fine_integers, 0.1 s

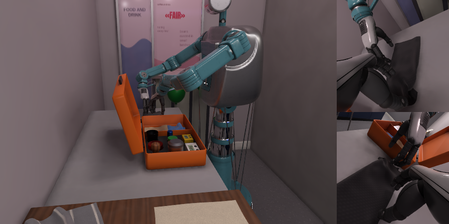R 473 -137 849, 0 0 -100, 0 100 0, 62, tips 15 8 125, 21 85 125, 4 85 125. L 407 -14 871, -5 6 -100, -62 78 8, 61, tips 15 -9 125, 21 -85 125, 4 -85 125. Base. Camera 543 1402 1340, -13 -94 -31, -99 14 0
47276,-13710,84932,-26,-31384,-37,6208,1513,810,12464,2064,8489,12494,391,8549,12539,40713,-1423,87127,10271,-29395,-1102,6142,1505,-867,12457,2071,-8476,12540,378,-8542,12516,0,0,0

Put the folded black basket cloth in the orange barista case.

47336,-13315,85032,-29,-31381,-30,6227,1516,814,12468,2059,8496,12490,389,8527,12536,40160,-2569,87125,7944,-30169,-828,6223,1507,-924,12455,2066,-8469,12543,374,-8552,12520,1,-2,0
